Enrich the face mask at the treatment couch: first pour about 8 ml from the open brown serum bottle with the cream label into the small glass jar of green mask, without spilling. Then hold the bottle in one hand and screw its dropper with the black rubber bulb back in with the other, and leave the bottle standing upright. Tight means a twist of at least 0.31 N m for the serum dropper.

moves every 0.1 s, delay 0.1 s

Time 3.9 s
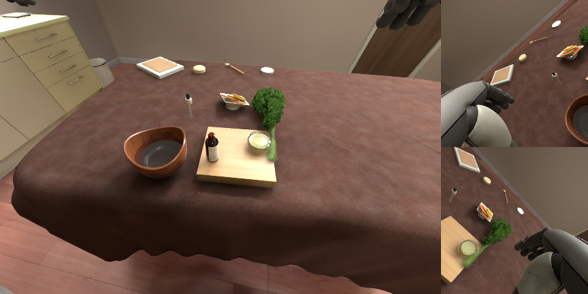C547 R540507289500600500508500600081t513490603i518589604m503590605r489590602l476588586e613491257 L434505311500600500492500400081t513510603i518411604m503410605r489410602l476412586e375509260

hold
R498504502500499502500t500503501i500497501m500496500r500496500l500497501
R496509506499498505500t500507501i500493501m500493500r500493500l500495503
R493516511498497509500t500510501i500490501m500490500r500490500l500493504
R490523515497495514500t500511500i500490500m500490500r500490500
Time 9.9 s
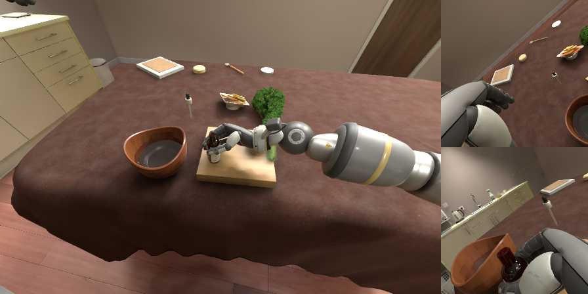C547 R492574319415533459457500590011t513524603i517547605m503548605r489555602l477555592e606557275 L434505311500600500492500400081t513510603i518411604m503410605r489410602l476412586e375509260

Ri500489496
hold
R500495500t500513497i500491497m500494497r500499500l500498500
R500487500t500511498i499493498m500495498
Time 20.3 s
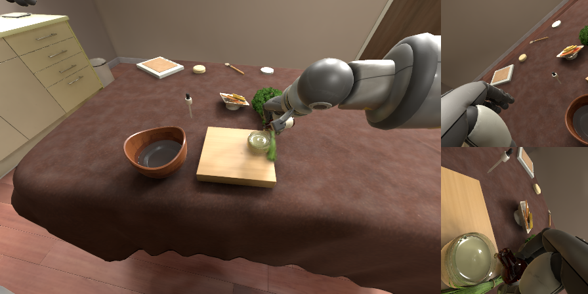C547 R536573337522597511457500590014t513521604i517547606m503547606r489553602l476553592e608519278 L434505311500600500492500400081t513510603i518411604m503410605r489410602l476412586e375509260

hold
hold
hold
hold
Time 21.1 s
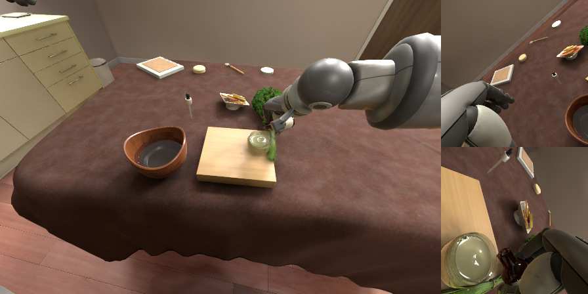C547 R536573337522597511457500590014t513521604i517547606m503547606r489553602l476553592e608519278 L434505311500600500492500400081t513510603i518411604m503410605r489410602l476412586e375509260

hold
Rt500508499l499500500
hold
hold
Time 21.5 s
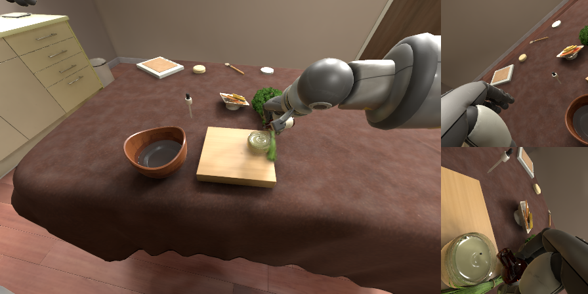C547 R536573337522597511457500590014t513521604i517547606m503547606r489553602l476553592e608519278 L434505311500600500492500400081t513510603i518411604m503410605r489410602l476412586e375509260

Rl502499500
hold
hold
hold
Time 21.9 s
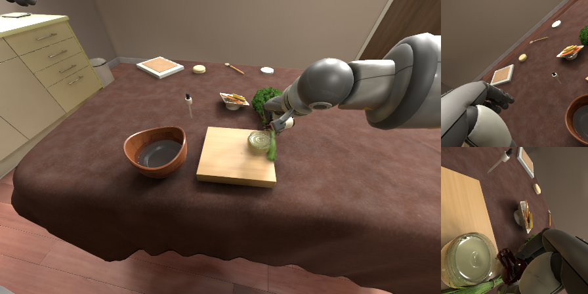C547 R536573337522597511457500590014t513520604i517547606m503547606r489553602l477553592e608519278 L434505311500600500492500400081t513510603i518411604m503410605r489410602l476412586e375509260

hold
Rl499499500
hold
hold
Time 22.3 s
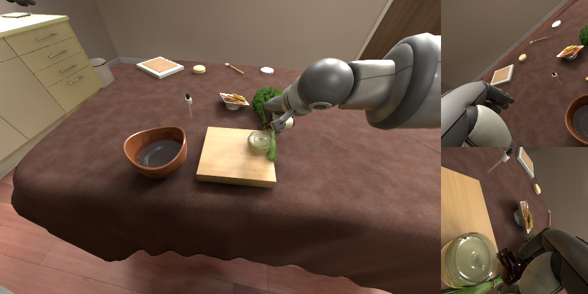C547 R536573337522597511457500590014t513520604i517547606m503547606r489553602l476552592e608519278 L434505311500600500492500400081t513510603i518411604m503410605r489410602l476412586e375509260

R500500500501500499500
R499499500501500498500
R499499500501500497500
R500498500501500497500
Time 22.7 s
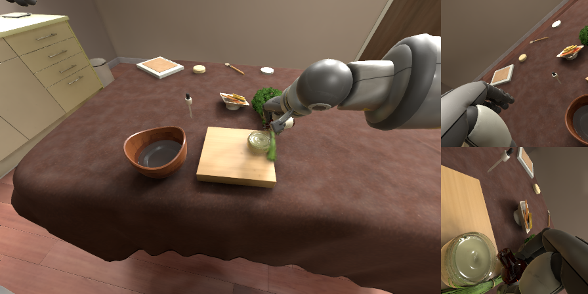C547 R536573337524596512457499590014t513520604i517547606m503547606r489553602l476552592e607518279 L434505311500600500492500400081t513510603i518411604m503410605r489410602l476412586e375509260

R500499500501500498500
hold
hold
hold
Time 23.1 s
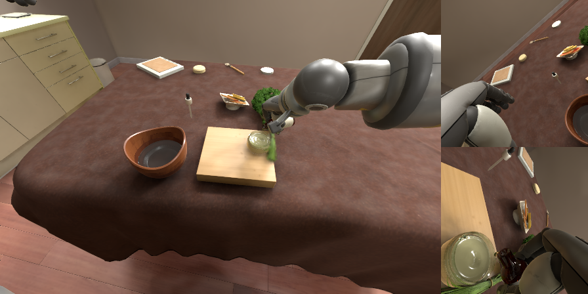C547 R536572337527595513457499590014t513520604i517547606m503547606r489553602l476552592e607518279 L434505311500600500492500400081t513510603i518411604m503410605r489410602l476412586e375509260

hold
hold
hold
hold
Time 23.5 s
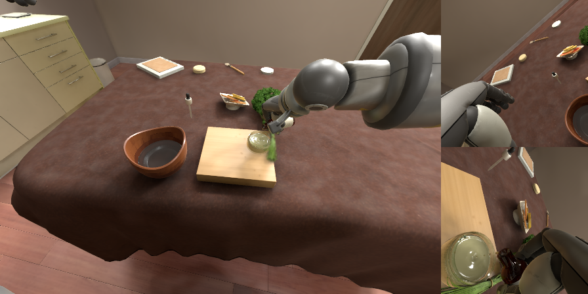C547 R536572337527595513457499590014t513520604i517547606m503547606r489553602l476552592e607518279 L434505311500600500492500400081t513510603i518411604m503410605r489410602l476412586e375509260

hold
hold
hold
hold
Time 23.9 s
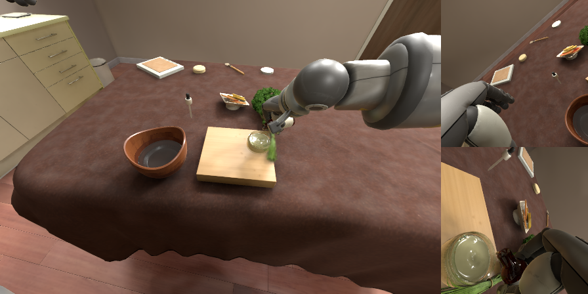C547 R536572337527595513457499590014t513520604i517547606m503547606r489553602l476552592e607518279 L434505311500600500492500400081t513510603i518411604m503410605r489410602l476412586e375509260

hold
hold
hold
Rt499509498m500498499r501499500l500498500
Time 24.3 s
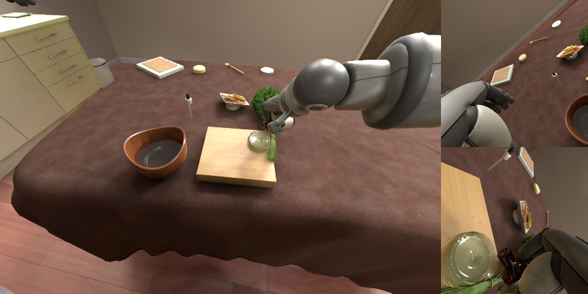C547 R536572337527595513457499590014t513520604i517547606m503547606r489553602l476552592e607518279 L434505311500600500492500400081t513510603i518411604m503410605r489410602l476412586e375509260

hold
hold
hold
hold
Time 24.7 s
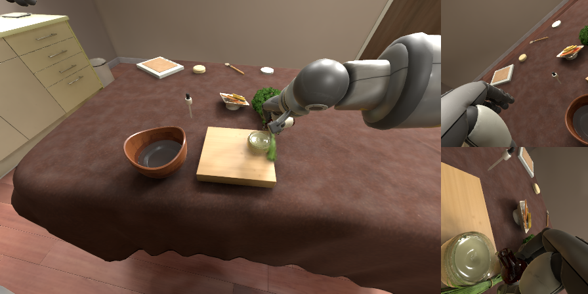C547 R536572337527595513457499590014t513521604i517547606m503547606r490554602l475551592e607518279 L434505311500600500492500400081t513510603i518411604m503410605r489410602l476412586e375509260

Ri500495498l501498499
hold
hold
hold
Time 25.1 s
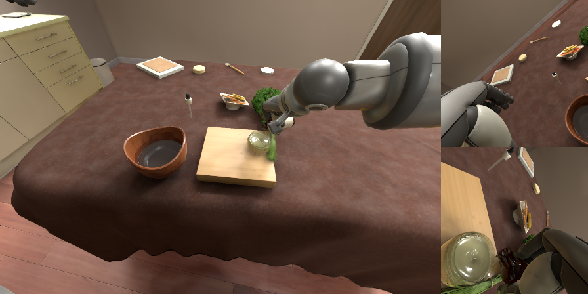C547 R536572337527595513457499590014t513521604i517547605m503547606r490553602l476551592e607518279 L434505311500600500492500400081t513510603i518411604m503410605r489410602l476412586e375509260

hold
hold
hold
hold
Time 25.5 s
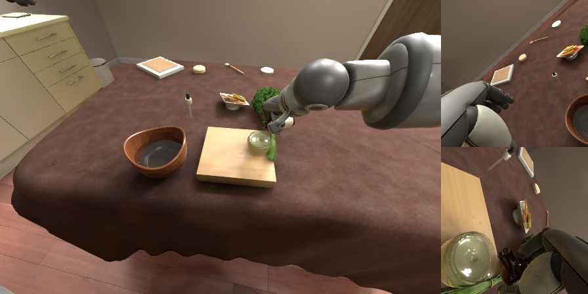C547 R536572337527595513457499590014t513521604i517547605m503547606r490553602l476551592e607518279 L434505311500600500492500400081t513510603i518411604m503410605r489410602l476412586e375509260

hold
hold
hold
hold
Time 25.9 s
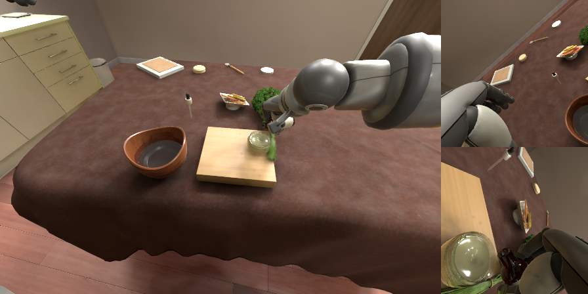C547 R536572337527595513457499590014t513521604i517547605m503547606r490553602l476551592e607518279 L434505311500600500492500400081t513510603i518411604m503410605r489410602l476412586e375509260

hold
hold
hold
hold
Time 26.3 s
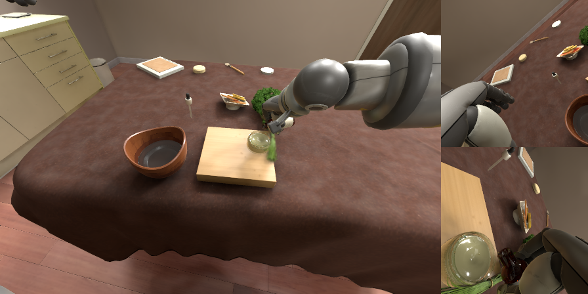C547 R536572337527595513457499590014t513521604i517547605m503547606r490553602l476551592e607518279 L434505311500600500492500400081t513510603i518411604m503410605r489410602l476412586e375509260

hold
hold
hold
hold
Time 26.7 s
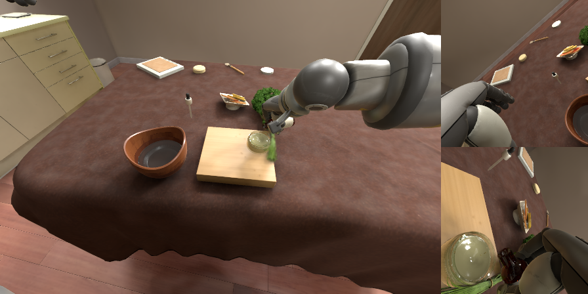C547 R536572337527595513457499590014t513521604i517547605m503547606r490553602l476551592e607518279 L434505311500600500492500400081t513510603i518411604m503410605r489410602l476412586e375509260

hold
hold
hold
hold
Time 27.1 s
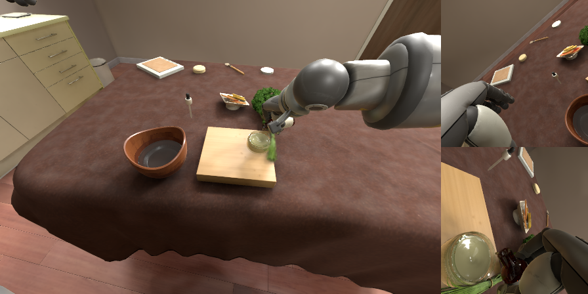C547 R536572337527595513457499590014t513521604i517547605m503547606r490553602l476551592e607518279 L434505311500600500492500400081t513510603i518411604m503410605r489410602l476412586e375509260

hold
hold
hold
hold
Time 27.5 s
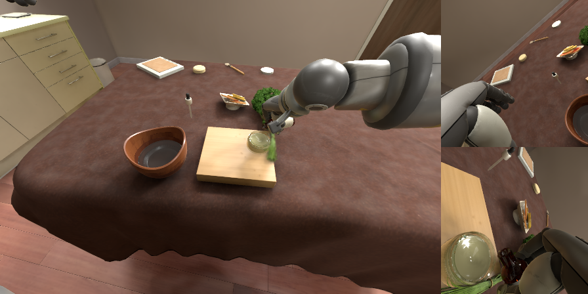C547 R536572337527595513457499590014t513521604i517547605m503547606r490553602l476551592e607518279 L434505311500600500492500400081t513510603i518411604m503410605r489410602l476412586e375509260

hold
hold
hold
hold
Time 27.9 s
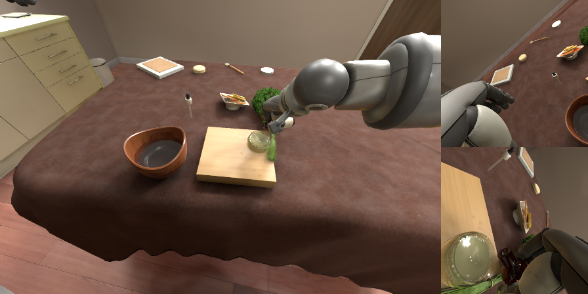C547 R536572337527595513457499590014t513521604i517547605m503547606r490553602l476551592e607518279 L434505311500600500492500400081t513510603i518411604m503410605r489410602l476412586e375509260

hold
hold
hold
hold
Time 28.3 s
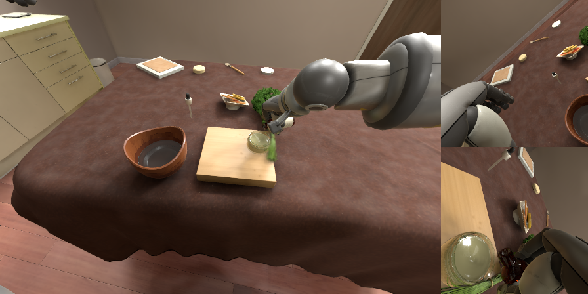C547 R536572337527595513457499590014t513521604i517547605m503547606r490553602l476551592e607518279 L434505311500600500492500400081t513510603i518411604m503410605r489410602l476412586e375509260

hold
hold
hold
hold
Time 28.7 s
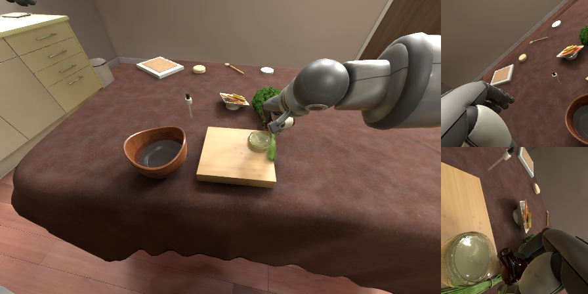C547 R536572337527595513457499590014t513521604i517547605m503547606r490553602l476551592e607518279 L434505311500600500492500400081t513510603i518411604m503410605r489410602l476412586e375509260

hold
hold
hold
hold
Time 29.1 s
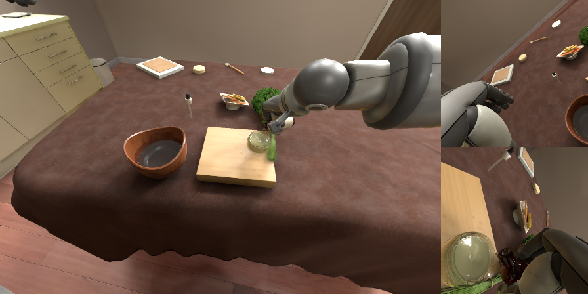C547 R536572337527595513457499590014t513521604i517547605m503547606r490553602l476551592e607518279 L434505311500600500492500400081t513510603i518411604m503410605r489410602l476412586e375509260

hold
hold
hold
hold
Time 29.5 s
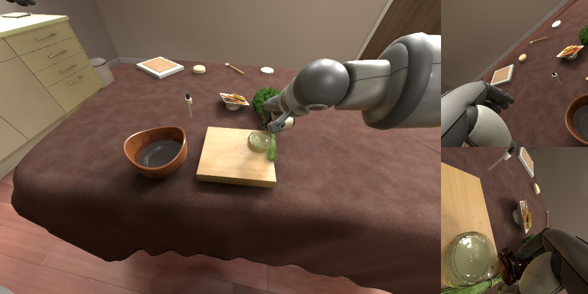C547 R536572337527595513457499590014t513521604i517547605m503547606r490553602l476551592e607518279 L434505311500600500492500400081t513510603i518411604m503410605r489410602l476412586e375509260

hold
hold
hold
hold
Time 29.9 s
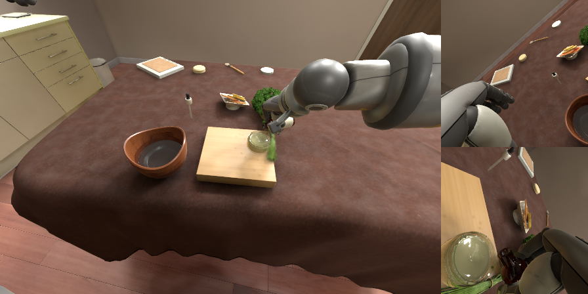C547 R536572337527595513457499590014t513521604i517547605m503547606r490553602l476551592e607518279 L434505311500600500492500400081t513510603i518411604m503410605r489410602l476412586e375509260

R500499500501500499500
R500499500501500498500
hold
hold
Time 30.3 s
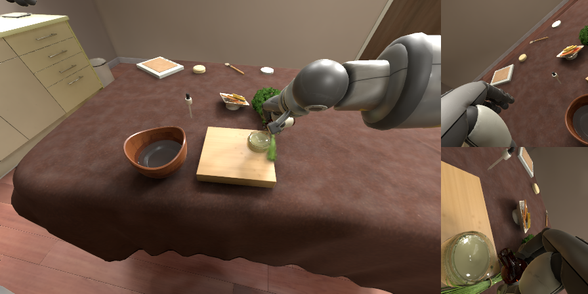C547 R536572337528595514457499590014t513521604i517547605m503547606r490553602l476551592e606518280 L434505311500600500492500400081t513510603i518411604m503410605r489410602l476412586e375509260

Rt498509498i500497499m500497498r499498499l502499500
hold
hold
hold
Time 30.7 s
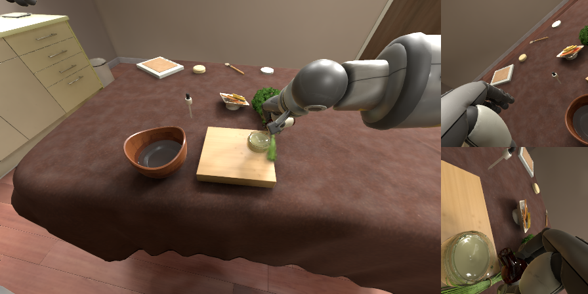C547 R536572337528595514457499590014t513521604i518547605m503547606r489553602l476552592e606518280 L434505311500600500492500400081t513510603i518411604m503410605r489410602l476412586e375509260

hold
hold
hold
Ri500496499r501499500l500499500
